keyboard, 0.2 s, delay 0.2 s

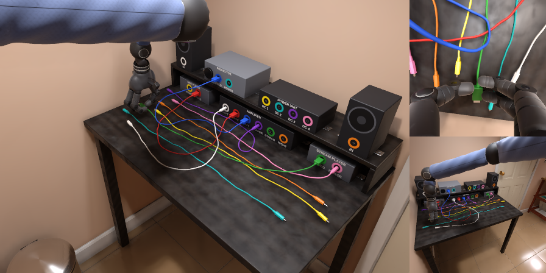R -239 742 1185, -6 99 9, -67 2 -74, 10, tips 0 -18 158, 15 9 160, -15 18 160. Base. Camera 775, 1 60 80, 100 -1 0

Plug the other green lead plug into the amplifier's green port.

> d3 r22 s15 e4 x10
